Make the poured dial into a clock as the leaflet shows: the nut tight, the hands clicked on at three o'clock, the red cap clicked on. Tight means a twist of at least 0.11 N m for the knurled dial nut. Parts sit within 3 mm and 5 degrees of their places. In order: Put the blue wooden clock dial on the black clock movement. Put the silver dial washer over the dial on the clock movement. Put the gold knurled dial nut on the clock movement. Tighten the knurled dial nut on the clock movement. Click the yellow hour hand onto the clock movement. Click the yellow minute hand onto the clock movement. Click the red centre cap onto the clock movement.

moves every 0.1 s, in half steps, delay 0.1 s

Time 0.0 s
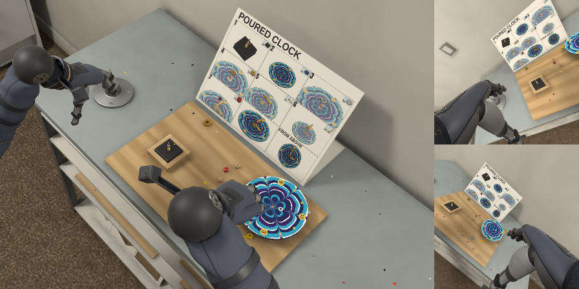C553 R514692350500600500561500579096t515488623i521606624m504606625r487607622l472604602e544686278 L443715433500600500439500421096t515512623i521394624m504394625r487393622l472396602e381729401

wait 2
Li501500500r500511501l500502501
Li502500500m501500500r500542494l502524507
Li502500500m502500500r502563467l506554496
Lr503549448l507560468
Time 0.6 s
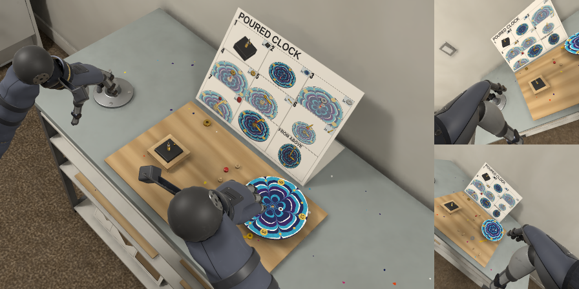C553 R514692350500600500561500579096t515488623i521606624m504606625r487607622l472604602e544686278 L443715433500600500439500421096t515512623i523395624m505394625r487425619l473413608e381729401

Lr502521458l505536455
Ll501510466
hold
Lr500500498l500498495
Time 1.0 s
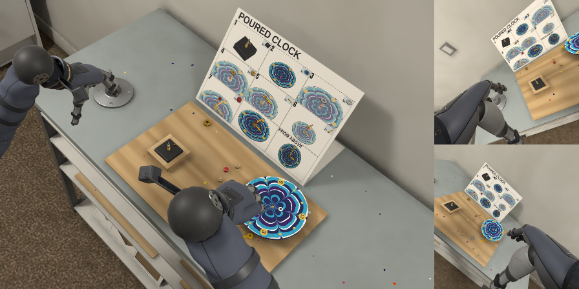C553 R514692350500600500561500579096t515488623i521606624m504606625r487607622l472604602e544686278 L443715433500600500439500421096t515512623i523394624m506394625r490461570l478462564e381729401

Lr500500498l500499497
Ri501500500r500489501l500498501 Lr500500498l501500498
Ri502500500m501500500r500458494l502476507 Lr500500498
Rm502500500r502437467l506446496
Rm502500500r503451448l507440468
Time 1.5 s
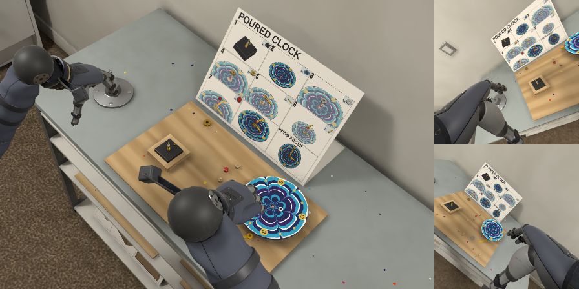C553 R514692350500600500561500579096t515488623i522605624m504606625r487588622l472597606e544686278 L443715433500600500439500421096t515512623i523394624m506394625r490461568l479461560e381729401

Ri501500500r502479458l505464455 Lr500499499
Rl501490466
Rl500501485
Rt500501500i500499500m500499500r500501495 Lt500499500i500502500m500501500
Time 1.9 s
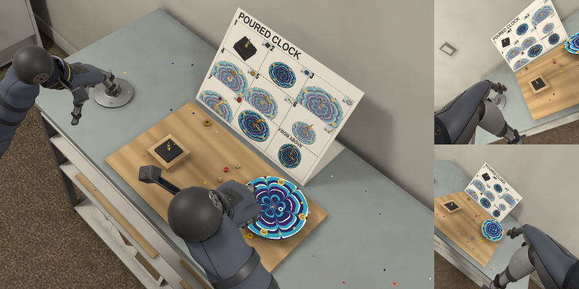C553 R514692350500600500561500579096t515488623i524605624m506606625r490539571l479538566e544686278 L443715433500600500439500421096t515512623i523394624m506394625r490460567l479461560e381729401

Rt500509501i500488501m500491500l501501497 L504502499498494500500t500491501i500512501m500509500e498496502
Rt500511501i500485501m500488500 L512506498494486499500t500488501i500515501m500512500e499488506
Rt500514501i500487500m500488500l500500499 L522510497488476500500t500486501i501513500m500512500e501480510
Rt500512500i500489500m500488500 L532514498484466500500t500489500i501512500m500512500e511474511
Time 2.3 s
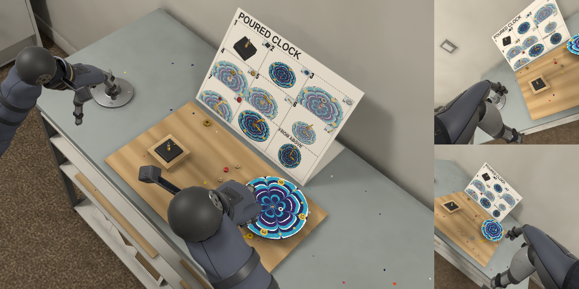C553 R514692350500600500561500579085t515496624i524594625m506598625r490540566l479539560e544686278 L444715433500600498442498418085t515504624i523406625m506402625r490460566l479461560e381728401

Rt500512500i500488500m500488500 L540518497478456499500t500489500i500512500m500512500e516466512
Rt500513500i500488500m500488500 L548524496473448497500t500487500i500512500m500512500e516454516
Rt500512500i500488500m500488500 L550526495471442498500t500488500i500512500m500512500e520448515
Rt500510500i500495500m500488500 L552526495472438500500t500490500i500505500m500512500e528446512
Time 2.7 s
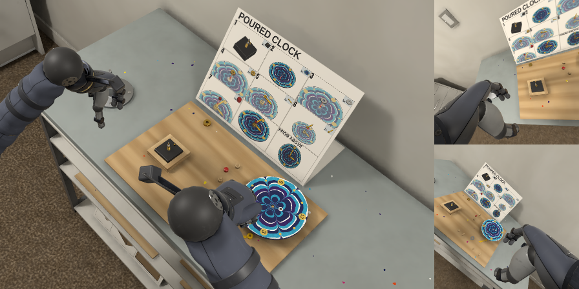C553 R514692350500600500561500579055t515511624i524579625m506583625r490540566l478539560e544686278 L453720431504598482470484406055t515489624i524422625m506417625r490460566l479461560e384721404

Rt500508500i500495500m500495500 L554526495471438498500t500492500i500504500m500505500e535452507
Rt500502500m500495500 L554528493471438498500t500497500i500502500m500504500e541460503
Rt500499500i500499500m500499500 L552528493471438498500t500497500e546470498
Rt500505499i500497499m500495499r500500499 L550526493471440498500t500495499i500503499m500504499r500500499l500500499e550478493
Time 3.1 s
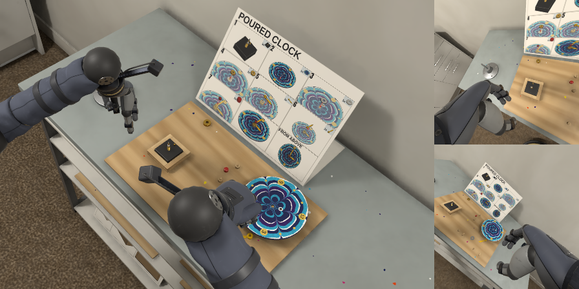C553 R514692350500600500561500579035t515522625i524571625m506572625r490540566l478539560e544686278 L464725430516593466514464408035t515478625i524429625m506427625r490460566l479461560e391710406

Rt500501500i500499500m500499500r500500501 L546524494473446497500t500499500i500501500m501500500l500499500e547482492
Rt500506499i500497500m500497499r500500499l501500499 L539520493478454499500m501500500e537484491
Rt500499500i500501500m500501500r500500501l501500500 L529516494484464500500e526482495
Rt500499500i500501500 L520512495488474500500i500499500e512482498
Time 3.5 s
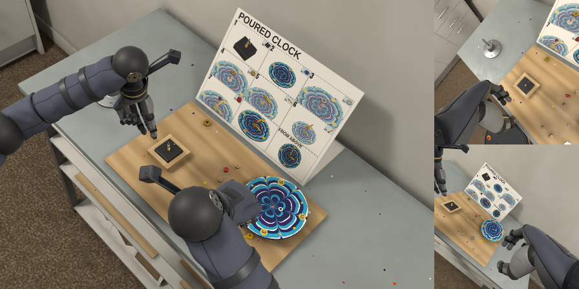C553 R514692350500600500561500579030t515524624i524569625m506569625r490540566l479539559e544686278 L475730428533585458547447429031t515476624i524430625m507429625r490460566l479461559e401706404

L512506498492484499500l500501500e506488499
hold
hold
hold
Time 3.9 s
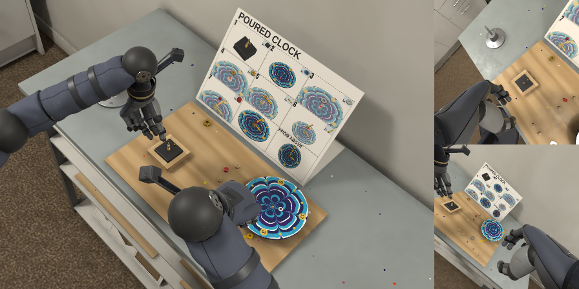C553 R514692350500600500561500579032t515523624i524570625m506570625r490540567l479539560e544686278 L478732427538582458556443440032t515477624i524429625m507429625r490460566l479461560e403704404

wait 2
R498500500
R494504503501500504500
R489508508501498508500e500500500
R483512512502498512500e500500500
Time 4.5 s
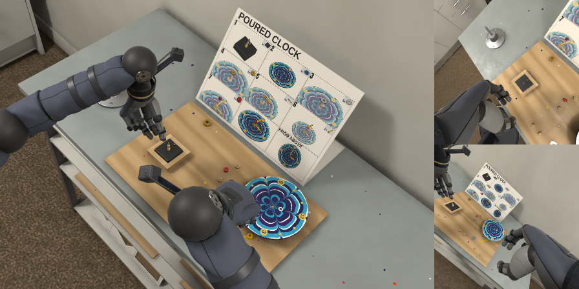C553 R513692350498600500561501579032t515523624i524570625m506570625r490540567l479539560e544686278 L478732427538582458556443440032t515477624i524429625m507429625r490460566l478461560e403704404

R478514517502498516500e500504502
R472518520503496520500e500508502
R467520523503496524500e500508502
R461522523504498530500e500506500
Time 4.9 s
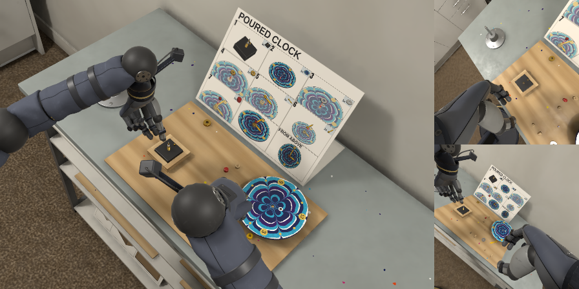C553 R508696354485599501559508581032t515523624i524570625m506570625r490540567l479539560e544687278 L478732427538582458555443440032t515477624i524429625m507429625r490460566l478461560e403703404

R455522526502500534500e500508502
R449522527501500540500e499512506
R443520530502502544500e499512506
R439520530501506550500e500512502
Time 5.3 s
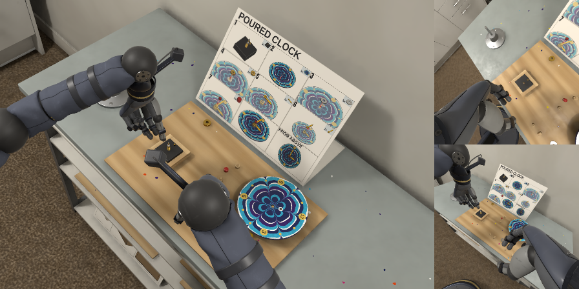C553 R497700360459591503555522581032t515523624i524570625m506570625r490540567l479539560e544688279 L478732427538582458555443440032t515477624i524429625m507429625r490460566l478461560e403704404

R437516528499508555500e500516502
R435510531498510559500e499516504
R438504532494514563500e499518504
R442498536491518570500e501516504
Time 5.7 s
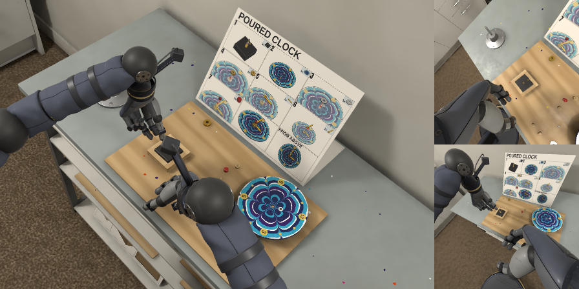C553 R482703367426567505546544577032t515523624i524570625m506570625r490540567l479539560e544691280 L478732427538582458556443440032t515477624i524429625m507429625r490460566l478461560e403704404

R449492539490522574500e500516502
R459486544486528577500e499520504
R472482550481532581500e499520504
R485482556477536584500e497520506
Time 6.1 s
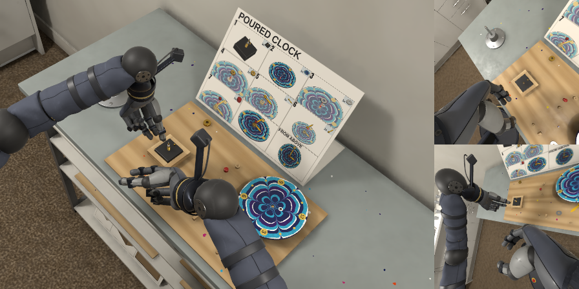C553 R470698376404520517526572564032t515523624i524570625m506570625r490540567l479539560e543695282 L478732427538582458555443440032t515477624i524429625m507429625r490460566l478461560e403704404

R504486564473540586500e498522502
R525492569471544589500e497524504
R546504575468550591500e497524504
R566516574466554591500e498522500
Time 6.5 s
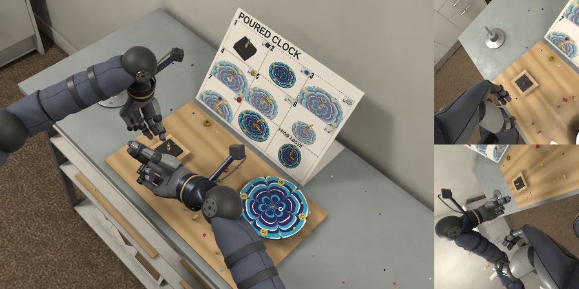C553 R473694392418467547490589545032t515523624i524570625m506570625r490540567l479539560e543699283 L478732427538582458555443440032t515477624i524429625m507429625r490460566l478461560e403703404

R584526572464556594500e498520500
R595524564465556598500
R596508554465556603500
R586482539470552611500
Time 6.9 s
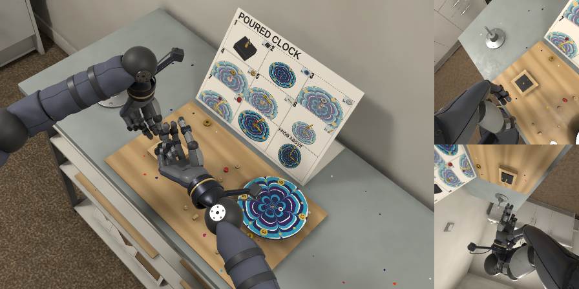C553 R494698408479446582445575536032t515523624i524570625m506570625r490540567l479539560e542704284 L478732427538582458555443440032t515477624i524429625m507429625r490460566l478461560e403704404

R567456521479544614500e498480512
R549444508485534613500e499472510
R536438499491528612500e499468510
R525444493494524610500e499472508
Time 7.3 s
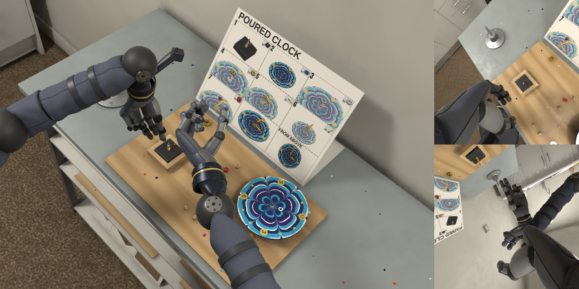C553 R510690412543471586415520549032t515523624i524570625m506570625r490540567l479539560e542700286 L478732427538582458555443440032t515477624i524429625m507429625r490460566l478461560e403704404

R516452486496524609500e497470510
R510464483496522607500e497472510
R506474481498522605500e495474511 Le500500500
R506488483498524605500e494476513
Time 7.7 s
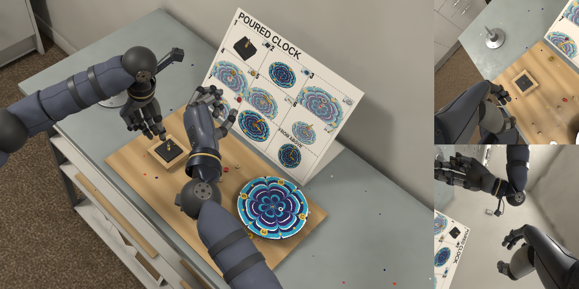C553 R515682409562519576435457563032t515523624i524570625m506570625r490540567l479539560e541694288 L478732427538582458555443440032t515477624i524429625m507429625r490460566l478461560e403704404

R508500485498528603500e494478513
R511514489497532601500e492488517
R513526492497536599500e490490519
R516536496496540595500e489496524
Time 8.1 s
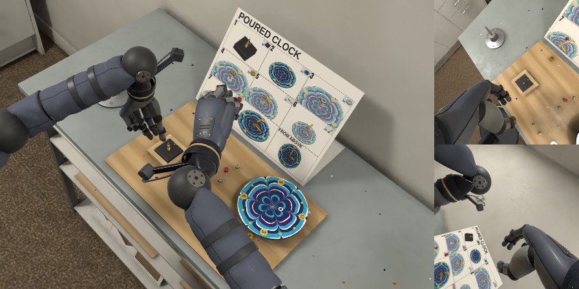C553 R516685406544563564497430572032t515523624i524570625m506570625r490540567l479539560e540690291 L478732427538582458555443440032t515477624i524429625m507429625r490460566l478461560e403704404

R516542496496544593500e489502524
R514546496496546589500e487504526
R509548495493548584500e487502524
R505546491492550578500e487506524
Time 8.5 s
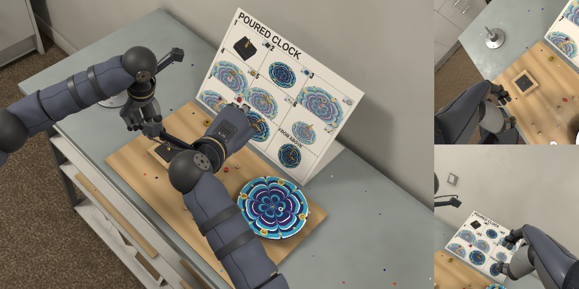C553 R518696404510585552562454563032t515523624i524570625m506570625r490540567l479539560e538690295 L478732427538582458555443440032t515477624i524429625m507429625r490460566l478461560e403703404

R500542488491552572500e485506526
R498542486490552564500e487502522
R496542484490550558500e487506522
R496542484487550554500e487510522 Le498498500
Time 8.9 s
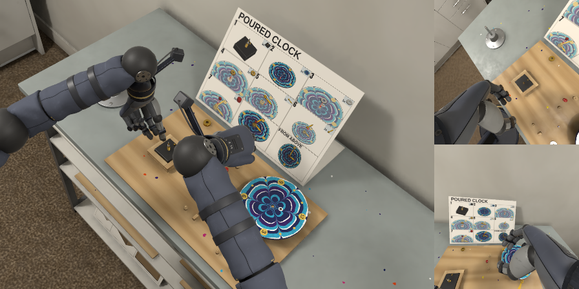C553 R517706401484586548594498534032t515523624i524570625m506570625r490540567l479539560e535691300 L478732427538582458556443440032t515477624i524429625m507429625r490460566l478461560e403704404

R494544485484550550500e487510522
R494544485484548547500e487510522
R492544485483546541500e485514522
R494546485481544537500e486518518
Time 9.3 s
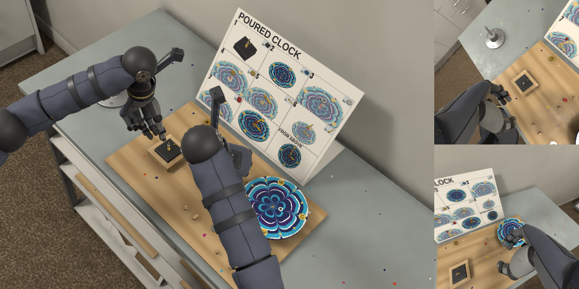C553 R515715398470583547593536496032t515523624i524570625m506570625r490540567l479539560e532693305 L478732427538582458555443440032t515477624i524429625m507429625r490460566l478461560e403703404

R492544487480540533500e485516520
R494542487480538529500e486516516
R492538489481534527500
R492534489483530522500
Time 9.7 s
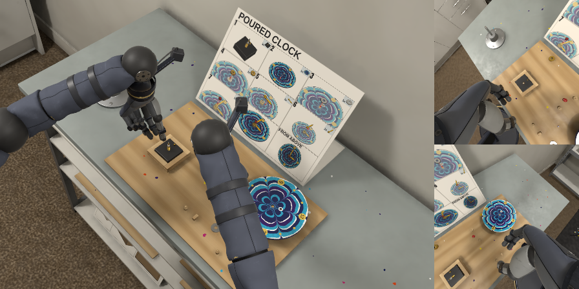C553 R513724395465582545576553464032t515523624i524570625m506570625r490540567l479539560e529697309 L478732427538582458555443440032t515477624i524429625m507429625r490460566l478461560e403703404

R492530489484526518500
R493526491486522514500
R493520493489516511500
R495514493493512509500
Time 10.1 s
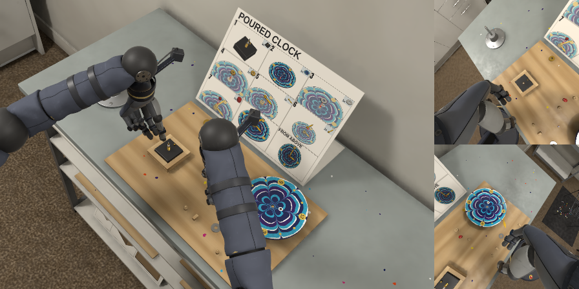C553 R511730393462582543561557445032t515523624i524570625m506570625r490540567l479539560e526701311 L478732427538582458555443440032t515477624i524429625m507429625r490460566l478461560e403703404

R497508494495508507500
R498504498496504503500
hold
R500500500
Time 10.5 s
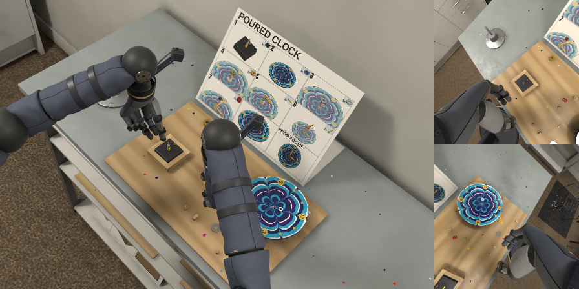C553 R511732392461582542555557440032t515523624i524570625m506570625r490540567l479539560e526702312 L478732427538582458555443440032t515477624i524429625m507429625r490460566l478461560e403703404

hold
hold
B502500497
B510500486
R502500500 B523499469
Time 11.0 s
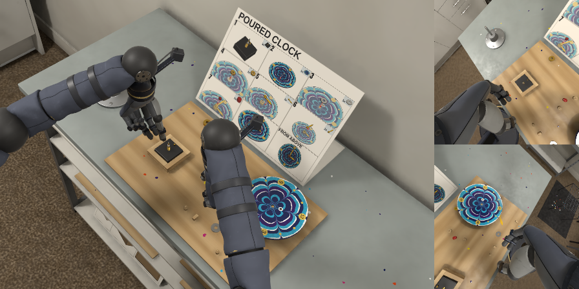C553 R511732392461582542555557440032t515523624i524570625m506570625r490540567l479539560e526702312 L478732427538582458555443439032t515477624i524429625m507429625r490460566l478461560e403703404

R508504501 L508504501 B536498452
L514506502 B544498441
R510504501 B547497438
L502498498 B545498439
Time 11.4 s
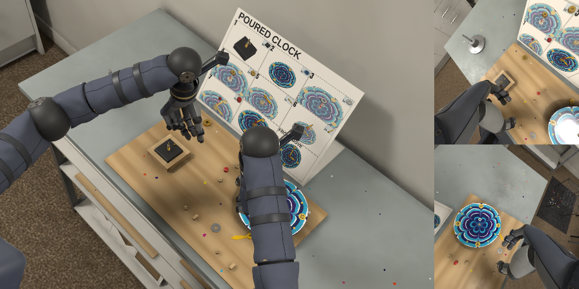C553 R534732388467582547547557433032t515523624i524570625m506570625r490540567l479539560e538702307 L506732427533582453547443433032t515477624i524429625m507429625r490460566l478461560e429703414

B539498448
L494496499 B529499462
R494498499 B515499479
R492498501
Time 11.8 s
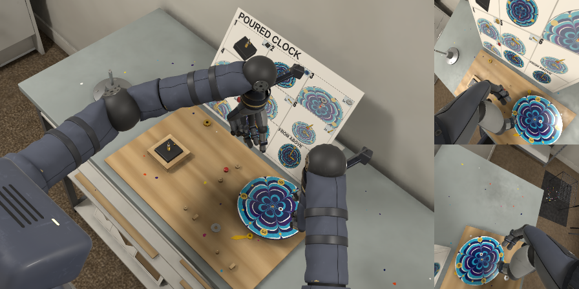C553 R562732379475582551536557426032t515523624i524570625m506570625r490540567l479539560e553702299 L541732423524582448536443426032t515477624i524429625m507429625r490460566l478461560e461703421

L488494500
hold
hold
R506504501
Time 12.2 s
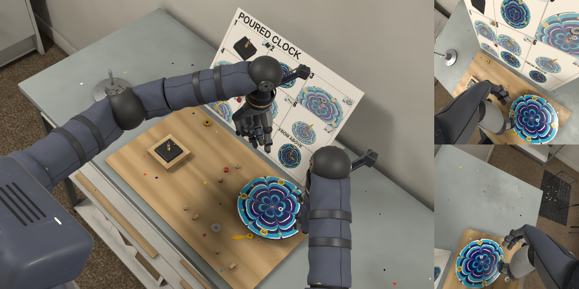C553 R562732379476582552536557426032t515523624i524570625m506570625r490540567l479539560e553702298 L541731422524582448535443426032t515477624i524429625m507429625r490460566l478461560e463703422

hold
hold
R496500499 L496500499
R498514500e503498496 L500514498e494502503
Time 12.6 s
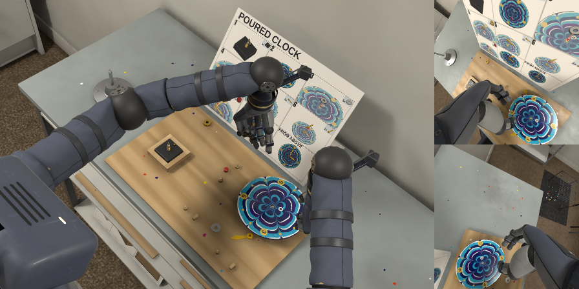C553 R563732379475582552535557426032t515523624i524570625m506570625r490540567l479539560e553702298 L542732422524582448535443426032t515477624i524429625m507429625r490460566l478461560e463703422

R500534502e505500491 L502534498e489500508
R500554502e503516490 L502556498e483504510
R496572503e499534492 L499572496e483520506
R494584503e495542495 L497584496e486532504
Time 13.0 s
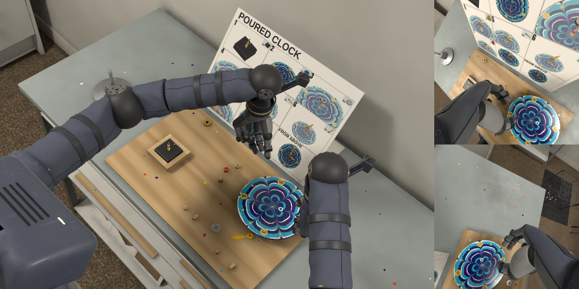C553 R563739379475582552535557426032t515523624i524570625m506570625r490540567l479539560e554703297 L542739422524582448535443426032t515477624i524429625m507429625r490460566l478461560e461704423

R494588503e493544495 L499588494
R496586503e491544495 L499586496
R496576503e492536497 L499576496
R496558503 L500558498
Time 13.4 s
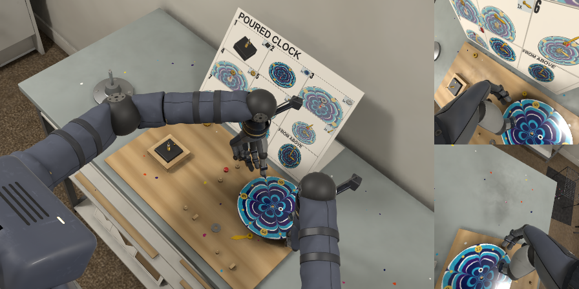C553 R562757380475582552535557426032t515523624i524570625m506570625r490540567l479539560e552713296 L542757421524582448535443426032t515477624i524429625m507429625r490460566l478461560e459711423

R498536502 L500538498
R498518502 L501518496
R495506507 L503506492
R493500511 L506500487
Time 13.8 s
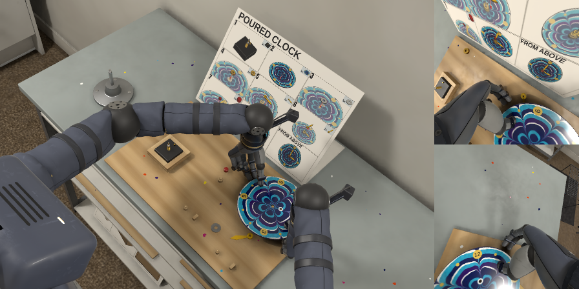C553 R561766380475582552535557426032t515523624i524570625m506570625r490540567l479539560e551717296 L542767420524582448535443426032t515477624i524429625m507429625r490460566l478461560e458716422

R494498515 L506498485
R494498513 L506498485
R493500511 L505498489
hold
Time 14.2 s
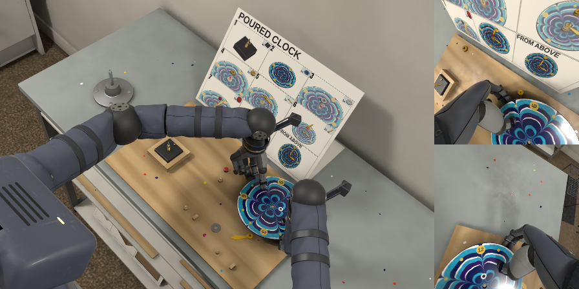C553 R560766383475582552535557426032t515523624i524570625m506570625r490540567l479539560e550717299 L543766417524582448535443426032t515477624i524429625m507429625r490460566l478461560e460716421

hold
L500500500
hold
Rt500503500i500496500m500497500 Lt500495500i500504500m500504500
Rt500504500m500496500 Li500505500m500505500
Rt500504500i500496500m500496500 Lt500495500i500505500m500505500
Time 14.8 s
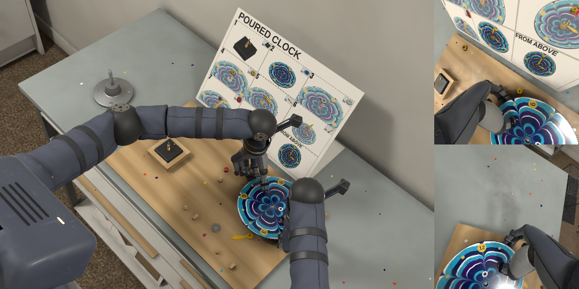C553 R559766384475582552535557426031t515524624i524569625m506569625r490540567l479539560e549717299 L543766417524582448535443426030t515476625i524430625m507430625r490460566l478461560e460716421

Rt500503500i500496500m500496500 Lt500495500i500505500m500505500
Rt500503500i500496500m500496500 Lt500501500i500505500m500505500
Rt500503500i500495500m500496500 Lt500501500i500505500m500505500
Rt500504500i500501500m500496500 Li499500500m500505500
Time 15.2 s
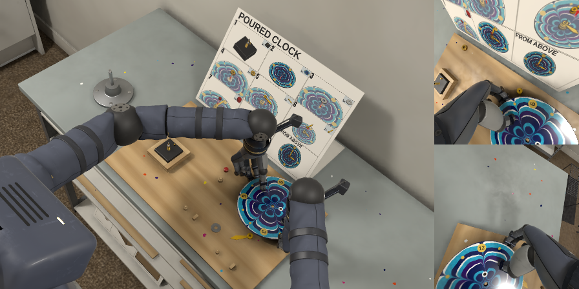C553 R559766384475582552535557426021t515528624i524564625m506564625r490540567l479539560e549717299 L543766417524582448535443426020t515472625i524436626m507437625r490460566l478461560e460716421

Rt500499500i500501500m500496500 Lm500505500
R500498500m500496500 Li500499500m500505500
Rt500501500i500498500m501500500r500500499 Lt500497499i500502499m499501499
Rt500506499i499496499m500499499l500500499 Lt500492498i500504499m499502498l500499499
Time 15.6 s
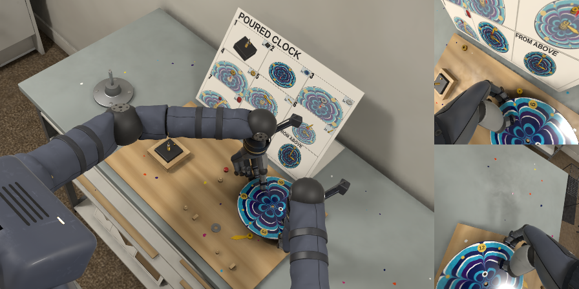C553 R559766384475582552535557426019t515529624i524565626m506560625r490540567l479539560e550717299 L543766417524582448535443426019t515473625i523437626m507442626r490460566l478461560e460716421

Rt501510498i499495498m500497498r500500497l500500498 Lt501488497i499506498m499503497r500500497l501500497
Rt501511497i499494498m499495498r500500497l501500497 Lt501488497m500505498l501499497
Rr500500497 Lm500506498r500500497
Rm500495498r500500497l501500497 Lr500500497l501500498
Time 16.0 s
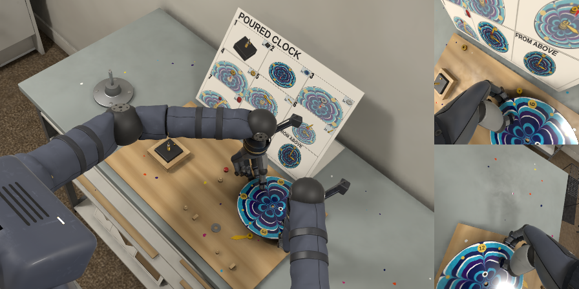C553 R559766384475582552535557426014t515532624i523563625m506559625r490540564l479539557e549716299 L544766417524582448535443426014t515470624i523438625m506442625r490460563l479461557e460716421

Rr500500497 Li499505499l500500498
Rr500500497l500500498 Lr500500497l500500498
Rr500500497l500500498
Lt501491498r500499497l500499498
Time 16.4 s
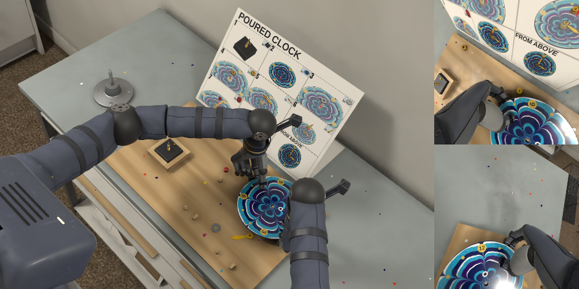C553 R559766384475582552535558426013t515533624i523563625m506559625r490540560l479539554e550717299 L543766417524582448535442426014t515469624i523438625m506443625r490460560l479460554e460716421

Rr500501498l500501498
hold
Lr500499499l500499498
Rr499501499l500501499
R500498500 L500496500
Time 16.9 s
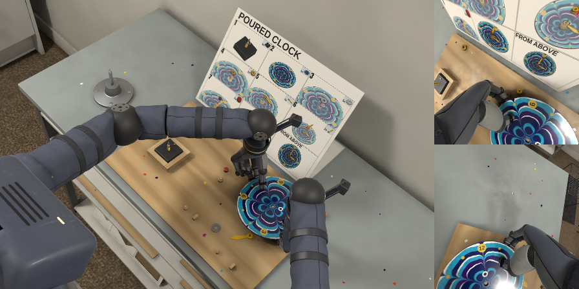C553 R559766384475582552535558426013t515533624i523563625m506559625r490540558l479540552e550717299 L543766417524582448535442426014t515469624i523438625m506443625r490459557l478459552e460716421

R500482500 L500482500m499506497r499499499
R502464498r500501499l500501499 L501464496
R508452485500498500500 L506452483502498500500
R516450468498496500500 L512450466502496500500
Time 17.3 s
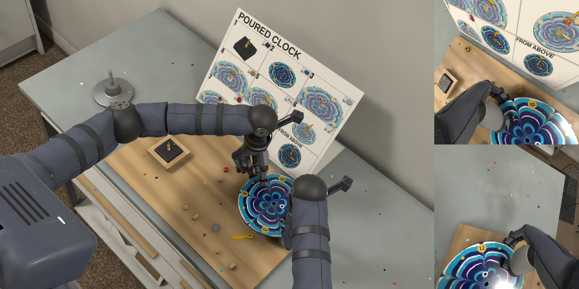C553 R560761383475582552535558426013t515533623i523563625m506559625r490542556l478542551e550715299 L544762416525582448535442426013t514469624i523439625m506443625r490458556l478458551e460715421

R529462446498494500500 L520460441502494502500
R541478430498492500500e528484436 L528476422500490502500
R546486421500490500500 L533486413500490502500
R546486419500488500500 L533486413500490502500e542490464
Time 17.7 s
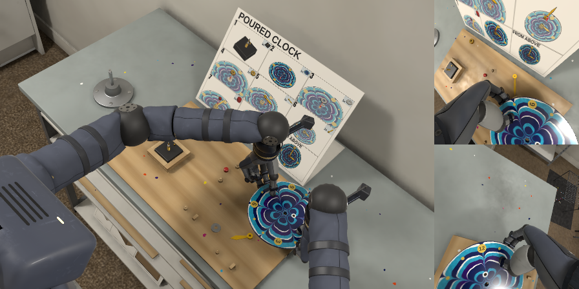C553 R567754371472582551539558428013t515533623i524563625m506559625r490542556l478542551e555712289 L549754403528582449540442429013t514469624i523439625m506443625r490458556l478458551e465712418

R544488420498488500500 L533486413502490502500e542476464
R544486422498490498500 L533486413502490500500e543480460
R544486422498490500500 L531488413500490500500e546486454
R544488422498490500500 L531488411500490502500e544488448
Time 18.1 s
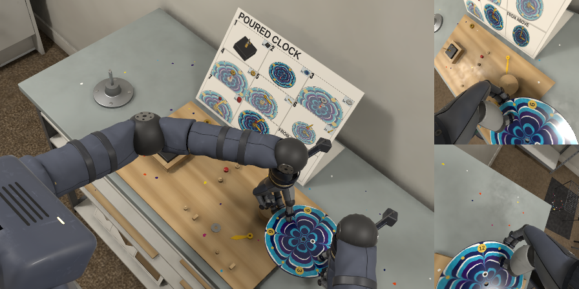C553 R576752354468581549544558432013t515533623i524563625m506559625r490542556l478542551e559710273 L556752384531582452545443431013t514469624i523438625m506443625r490458556l478458551e474709410

R544488422498490500500 L531486413500490502500
R541488426498490500500 L530488419502490502500
R533490441498492498500 L524490436502492502500e530480454
R523492459498494498500 L516492453e520476469
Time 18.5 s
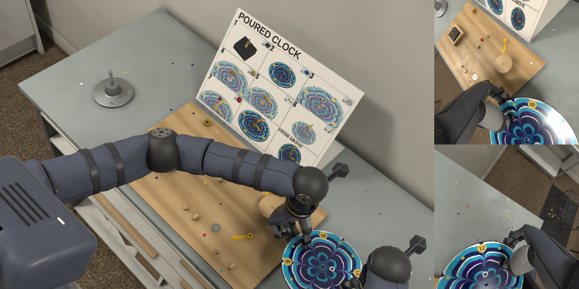C553 R585749337464581546549558435013t515533623i523563625m506559625r490542556l478542551e560708260 L563749366534582455551443435013t514469624i523438625m506443625r490458556l478458551e484707398

R512494480 L509496477500498500500e510482485
hold
Rm499494497r500501500
hold
